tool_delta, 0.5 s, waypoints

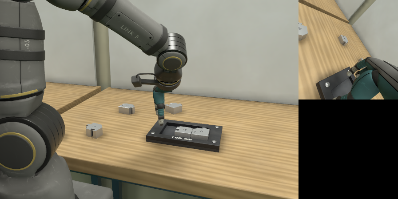R 28 270 678, 1 100 0, -8 0 100, 37, tips 13 5 105, 13 73 106, 5 37 59. Base. Camera 341, 0 31 95, 100 0 0

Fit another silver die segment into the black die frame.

R649522498500500403501t499499500i499501500m500499503 B500500500
